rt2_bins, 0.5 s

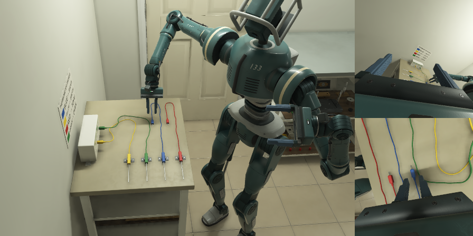R 340 -362 61, 24 33 -91, 82 -57 2, 26. L 354 337 461, 72 -69 -7, -64 -69 34, 110. Base. Camera 1094 806 1144, -48 -61 -63, -80 60 3

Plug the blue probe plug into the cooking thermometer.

0 128 130 122 129 129 137 195 128 128 128 128 128 128 0 128 128 128
